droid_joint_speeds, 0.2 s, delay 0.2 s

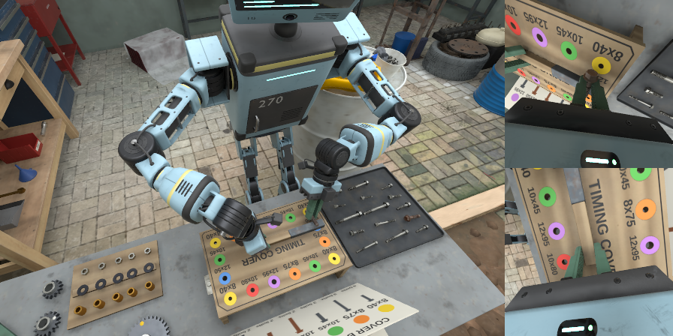R joints 95 51 -83 91 99 -72 127, 526 -238 135, 1 38 -92, 100 -1 1, 21. L joints 90 13 -80 97 -125 75 -94, 498 -69 143, 33 -33 -88, 1 94 -35, 11. Torso joints 463. Base. Camera 806 -358 838, -61 20 -77, 34 94 -2

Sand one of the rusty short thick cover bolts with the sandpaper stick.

[0.01, -0.01, 0.00, 0.01, -0.01, 0.00, 0.02, 1.00, 0.00, 0.00, -0.02, 0.00, 0.00, -0.02, 0.02, 1.00, 0.000, 0.000, 0.000, 0.00]
